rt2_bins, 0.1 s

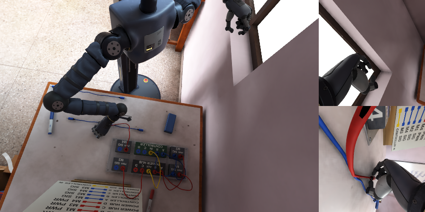R 236 -477 2, -54 -48 -70, 66 -75 0, 9, tips 18 30 106, 18 64 108, 6 43 73, -9 40 64, -22 40 57. L 386 213 537, 50 0 -87, -87 0 -50, 12, tips 17 -28 106, 17 -66 108, 6 -43 74, -10 -40 66, -21 -39 60. Base. Camera 552 -450 1044, -19 34 -92, 62 77 16

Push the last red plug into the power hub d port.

0 128 128 128 128 128 128 229 128 128 128 128 128 128 128 128 128 128 128 128 128 128 128 128 128 128 128 128 128 223 128 128 128 128 128 128 128 128 128 128 128 128 128 128 128 128 128 128
